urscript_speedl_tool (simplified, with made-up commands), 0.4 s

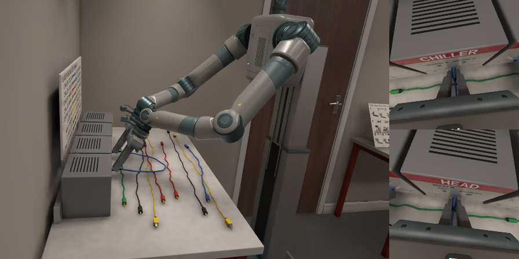R -321 554 1354, -49 86 -12, -25 0 97, 14. L -272 554 1161, -48 87 -12, -25 0 97, 14. Base. Camera 598, 3 29 96, 99 -11 0

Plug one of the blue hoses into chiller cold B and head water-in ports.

right: speedl(in_tool([0.003, -0.001, 0.001, 0.00, -0.01, 0.00]), a=5)
right: rq_move(197)
left: speedl(in_tool([0.001, 0.001, -0.001, -0.01, -0.01, 0.00]), a=5)
left: rq_move(206)
set_base([-0.002, 0.000, 0.001])
